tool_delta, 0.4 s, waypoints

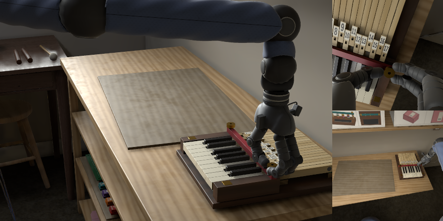R 248 639 1200, -1 100 0, 52 1 -86, 17, tips 0 -20 158, 15 20 159, -15 18 159. Base. Camera 714, 0 37 93, 100 1 0

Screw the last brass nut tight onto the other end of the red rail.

R499501500500500422513t500493501i500505501m500507501 B500500500
